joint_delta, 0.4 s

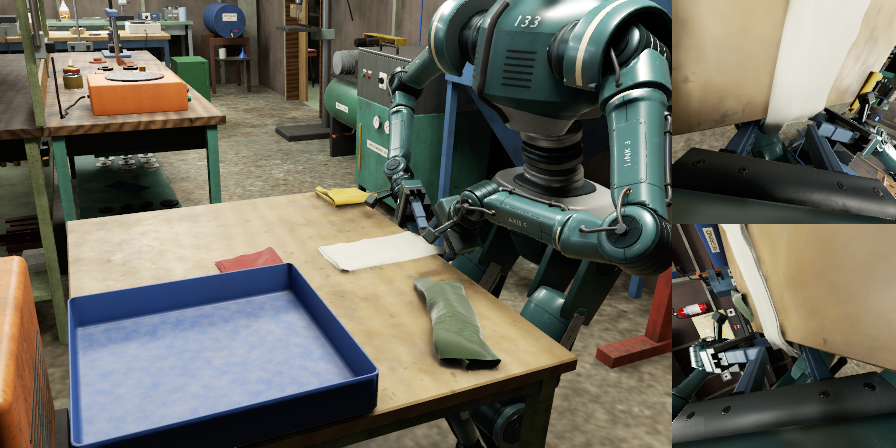R joints -10 64 -56 118 141 -17 -33, 204 -104 3, 20 90 -40, -9 -39 -92, 46. L joints 28 39 -84 123 44 -44 79, 205 -32 6, -6 -70 -72, 5 -72 69, 62. Torso joints 434. Base. Camera 873 958 518, -37 -85 -37, -92 40 2

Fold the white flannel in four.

R494499504501503503497494 L502517498501525538474493 B500500500
